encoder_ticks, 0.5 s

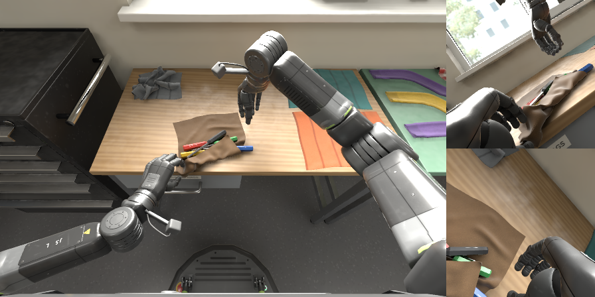R joints 67 18 -55 85 48 -99 41, 530 -71 881, -34 -6 -94, 92 15 -35, 30, tips 15 25 125, 21 70 125, 4 69 125, -12 70 122, -27 72 109. L joints 11 55 -59 133 -39 -51 88, 376 134 804, 53 -24 -81, -81 15 -57, 28, tips 15 -25 124, 21 -68 125, 4 -68 125, -12 -69 122, -28 -71 109. Torso joints 260. Base. Head 0 52. Camera 100 1 1338, 56 0 -83, 0 -100 0
2805,2254,1423,3016,2597,927,2510,30,15,25,125,21,70,125,4,69,125,-12,70,122,-27,72,109,2178,2676,1371,3566,1606,1463,3045,28,15,-25,124,21,-68,125,4,-68,125,-12,-69,122,-28,-71,109,260,0,0,2048,2048,2639

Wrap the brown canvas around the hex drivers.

2805,2254,1423,3016,2597,927,2510,29,15,25,125,21,69,125,4,69,125,-13,70,122,-27,72,109,2170,2687,1375,3574,1602,1464,3052,28,15,-25,124,21,-69,125,5,-69,125,-12,-68,122,-28,-71,109,260,0,0,2048,2047,2639
